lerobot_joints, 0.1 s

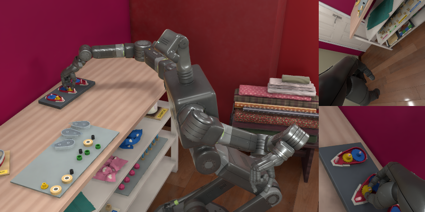R joints 102 74 -92 73 86 -54 8, 571 -561 861, 0 0 -100, 99 -14 0, 2, tips 15 34 124, 16 59 126, 7 44 67, -10 41 59, -22 41 54. L joints -51 -6 130 117 118 -110 -85, -121 463 921, 11 40 -91, -97 26 0, 12, tips 15 -27 124, 16 -65 126, 7 -44 74, -10 -40 66, -21 -39 59. Torso joints 181. Base. Camera 401 1533 1941, -13 -85 -51, -99 16 -1
{"right_j1.pos": 101.5, "right_j2.pos": 74.2, "right_j3.pos": -91.9, "right_j4.pos": 72.6, "right_j5.pos": 86.0, "right_j6.pos": -53.6, "right_j7.pos": 7.7, "right_grip.pos": 2, "right_thumb_x.pos": 15.3, "right_thumb_y.pos": 34.0, "right_thumb_z.pos": 124.4, "right_index_x.pos": 16.2, "right_index_y.pos": 58.7, "right_index_z.pos": 125.6, "right_middle_x.pos": 6.6, "right_middle_y.pos": 43.9, "right_middle_z.pos": 66.7, "right_ring_x.pos": -10.3, "right_ring_y.pos": 41.1, "right_ring_z.pos": 59.0, "right_little_x.pos": -21.7, "right_little_y.pos": 40.5, "right_little_z.pos": 53.6, "left_j1.pos": -51.2, "left_j2.pos": -6.3, "left_j3.pos": 129.8, "left_j4.pos": 117.3, "left_j5.pos": 118.4, "left_j6.pos": -110.2, "left_j7.pos": -84.5, "left_grip.pos": 12, "left_thumb_x.pos": 14.7, "left_thumb_y.pos": -27.5, "left_thumb_z.pos": 124.2, "left_index_x.pos": 15.7, "left_index_y.pos": -65.1, "left_index_z.pos": 125.9, "left_middle_x.pos": 6.7, "left_middle_y.pos": -43.7, "left_middle_z.pos": 73.8, "left_ring_x.pos": -9.7, "left_ring_y.pos": -40.1, "left_ring_z.pos": 65.8, "left_little_x.pos": -21.4, "left_little_y.pos": -38.9, "left_little_z.pos": 59.3, "t1.pos": 181.2, "forward.pos": 0.0, "left.pos": 0.0, "turn_left.pos": 0.0}

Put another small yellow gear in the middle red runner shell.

{"right_j1.pos": 101.5, "right_j2.pos": 74.1, "right_j3.pos": -91.9, "right_j4.pos": 72.6, "right_j5.pos": 86.0, "right_j6.pos": -53.6, "right_j7.pos": 7.7, "right_grip.pos": 0, "right_thumb_x.pos": 14.3, "right_thumb_y.pos": 34.0, "right_thumb_z.pos": 124.4, "right_index_x.pos": 16.2, "right_index_y.pos": 57.8, "right_index_z.pos": 125.6, "right_middle_x.pos": 6.5, "right_middle_y.pos": 43.9, "right_middle_z.pos": 66.5, "right_ring_x.pos": -10.0, "right_ring_y.pos": 40.9, "right_ring_z.pos": 59.7, "right_little_x.pos": -21.1, "right_little_y.pos": 39.9, "right_little_z.pos": 54.1, "left_j1.pos": -51.2, "left_j2.pos": -6.4, "left_j3.pos": 129.8, "left_j4.pos": 117.3, "left_j5.pos": 118.4, "left_j6.pos": -110.2, "left_j7.pos": -84.5, "left_grip.pos": 12, "left_thumb_x.pos": 14.8, "left_thumb_y.pos": -27.5, "left_thumb_z.pos": 124.1, "left_index_x.pos": 15.6, "left_index_y.pos": -65.2, "left_index_z.pos": 125.9, "left_middle_x.pos": 6.6, "left_middle_y.pos": -43.7, "left_middle_z.pos": 73.2, "left_ring_x.pos": -9.7, "left_ring_y.pos": -40.1, "left_ring_z.pos": 65.9, "left_little_x.pos": -20.8, "left_little_y.pos": -39.0, "left_little_z.pos": 58.7, "t1.pos": 181.2, "forward.pos": 0.0, "left.pos": 0.0, "turn_left.pos": 0.0}
